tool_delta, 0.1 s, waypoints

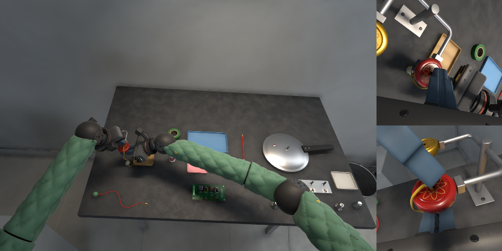R -231 921 590, -87 48 9, 11 0 99, 3. L -228 854 591, 33 84 43, 84 -47 28, 0. Camera 995, 4 78 63, 100 -5 0

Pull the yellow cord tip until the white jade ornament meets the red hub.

R501499500500500500502 L500500500501501500513
